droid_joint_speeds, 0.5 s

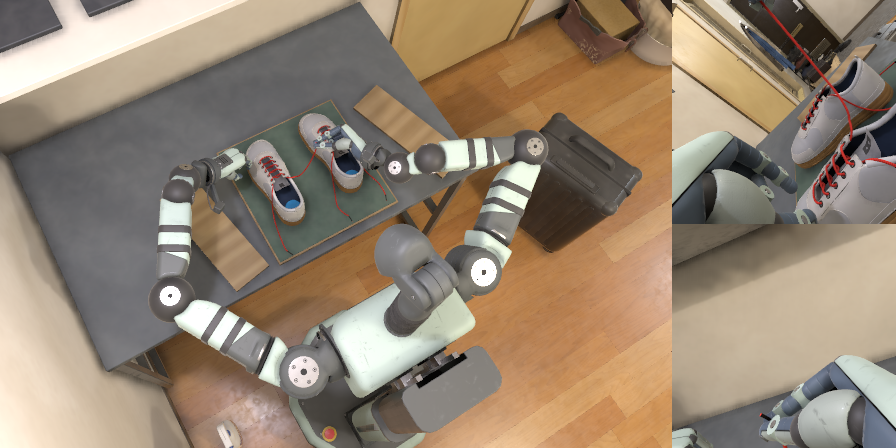R joints 115 60 80 136 33 38 22, 503 -76 1065, 39 86 -32, 91 -40 3, 0, tips 12 36 105, 14 43 105, 5 38 54, -8 36 48. L joints 99 37 85 74 42 -36 -108, 586 89 932, 5 -29 -96, -26 92 -29, 9, tips 13 -24 104, 13 -54 106, 5 -37 63, -8 -34 56. Torso joints 638. Base. Camera -30 280 2260, 27 -23 -94, -51 -86 6

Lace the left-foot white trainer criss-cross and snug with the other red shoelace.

[-0.53, 0.25, -0.20, 0.03, -0.56, -0.08, -1.17, 1.00, 0.000, 0.000, 0.000, 0.000, 0.000, 0.000, 0.000, 0.000, 0.000, 0.000, 0.000, 0.000, 0.00, 0.00, 0.00, 0.00, 0.00, 0.00, 0.00, 0.90, 0.000, 0.000, 0.000, 0.000, 0.000, 0.000, 0.000, 0.000, 0.000, 0.000, 0.000, 0.000, 0.002, 0.000, 0.000, 0.000]
